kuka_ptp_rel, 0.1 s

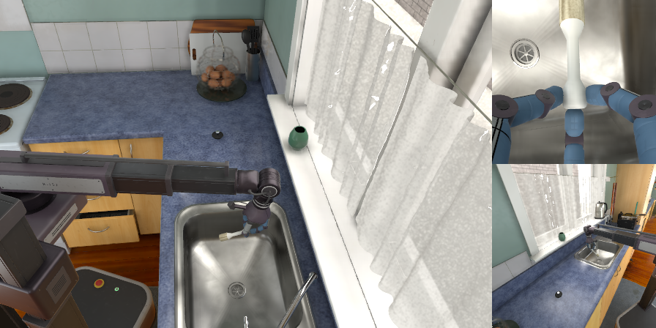R joints 74 150 172 0 -101 -60, 244 -688 950, -5 19 -98, 97 -24 -10, 15, tips 0 -18 146, 17 9 146, -8 5 142. Torso joints 712. Camera -566 -874 2045, 71 19 -68, 29 -96 4

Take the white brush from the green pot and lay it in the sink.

PTP_REL {A1 -0.02, A2 -0.2, A3 -0.2, A4 0.03, A5 0.05, A6 0.03}
GRIP(0.5)
SET_torso({t1 -10.0})
